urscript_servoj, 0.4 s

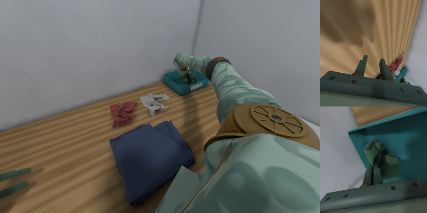R joints 102 69 -105 45 -151 77 168, 479 -829 900, -3 -76 -64, 29 61 -74, 3. L joints 95 48 -95 98 -94 48 59, 588 131 852, 26 -60 -76, 39 -65 65, 35. Torso joints 220. Base. Head -52 42. Camera 171 -66 1260, 46 -59 -67, -79 -61 0
servoj([1.7850, 1.2047, -1.8325, 0.7815, -2.6398, 1.3401, 2.9273]) # right
rq_move(248) # right
servoj([1.6653, 0.8439, -1.6533, 1.7136, -1.6456, 0.8400, 1.0321]) # left
rq_move(174) # left
set_torso([0.220])
set_base([0.000, 0.000, 0.0000])
set_head([-0.9085, 0.7319])

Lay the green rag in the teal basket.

servoj([1.7457, 1.2245, -1.7715, 0.8306, -2.4932, 1.3510, 2.9084]) # right
rq_move(255) # right
set_base([0.000, 0.000, 0.0002])
set_head([-0.9071, 0.7323])
